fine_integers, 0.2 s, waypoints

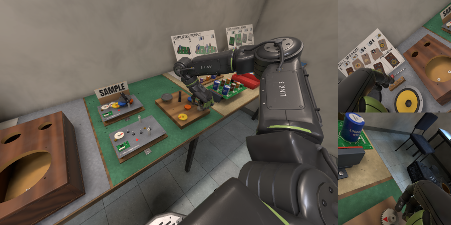R 403 -439 35, 0 0 -100, -84 -54 0, 12, tips 18 28 106, 17 65 108, 6 43 74, -10 40 66, -22 39 60. L 249 346 354, 0 0 -100, -100 0 0, 96, tips 15 12 123, 21 -106 124, 4 -106 125, -13 -107 122, -28 -104 102. Base. Head -33 42. Camera 90 -45 433, 62 -40 -67, -54 -84 0
40294,-43864,3483,27533,-15081,82,1181,1763,2755,10647,1736,6537,10818,647,4335,7412,-962,4029,6573,-2154,3916,5953,24906,34566,35353,-22235,22193,-44,9600,1501,1196,12309,2112,-10564,12424,401,-10617,12530,-1257,-10692,12153,-2816,-10435,10223,0,0,0,-5751,7366

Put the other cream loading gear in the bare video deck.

40234,-43969,2817,27591,-15118,-3,1046,1757,2750,10647,1716,6533,10808,646,4339,7426,-965,4024,6566,-2180,3919,5922,24898,34564,35366,-22234,22193,-37,9600,1501,1196,12309,2112,-10564,12424,401,-10617,12530,-1257,-10692,12153,-2816,-10435,10223,-6,-28,1,-5723,7372
